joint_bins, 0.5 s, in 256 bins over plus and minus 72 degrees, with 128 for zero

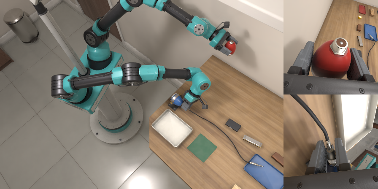R joints -25 78 49 -38 97 61, 730 -9 63, -26 -57 -78, -27 -73 63, 18. L joints -3 39 73 21 1 137, 871 279 327, 92 -18 -35, -20 -98 -1, 60. Camera 952 -579 1396, -33 36 -87, 89 42 -16

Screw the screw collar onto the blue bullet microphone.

128 135 118 121 141 126 0 128 128 128 128 128 128 137
